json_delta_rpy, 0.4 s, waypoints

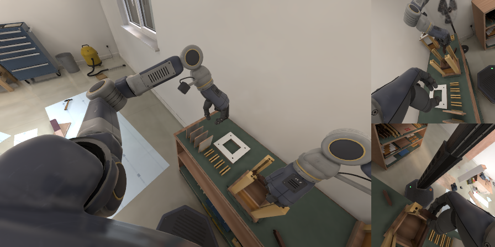R 306 -203 298, 23 -14 -96, -83 49 -27, 11, tips 15 32 124, 24 59 125, 7 58 126, -10 43 56, -22 42 50. L 454 70 387, 0 0 -100, 4 100 0, 20, tips 15 -29 124, 23 -64 125, 6 -64 125, -10 -41 66, -22 -39 60. Base. Camera 104 31 753, 59 27 -76, 41 -91 0

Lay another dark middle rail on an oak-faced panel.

{"right": {"position": {"x": -0.1, "y": 2.6, "z": -4.0}, "rotation": {"roll": 3.0, "pitch": 5.1, "yaw": 1.0}, "grip": 0.00, "thumb": {"thumb_x": 1.5, "thumb_y": 15.9, "thumb_z": -5.5}, "index": {"index_x": -0.9, "index_y": -8.0, "index_z": -2.9}, "middle": {"middle_x": -1.1, "middle_y": -10.4, "middle_z": -5.1}, "ring": {"ring_x": -0.5, "ring_y": -0.5, "ring_z": 0.6}, "little": {"little_x": 0.4, "little_y": 0.0, "little_z": -0.1}}, "left": {"position": {"x": 0.4, "y": 0.0, "z": -0.1}, "grip": 0.21, "thumb": {"thumb_x": 0.1, "thumb_y": 0.2, "thumb_z": 0.0}, "index": {"index_x": 0.0, "index_y": -0.1, "index_z": 0.0}, "middle": {"middle_x": 0.0, "middle_y": -0.1, "middle_z": 0.0}, "little": {"little_x": 0.3, "little_y": 0.0, "little_z": 0.1}}, "base": {"forward": 0.1, "left": 0.1, "turn_left": 0.0}}
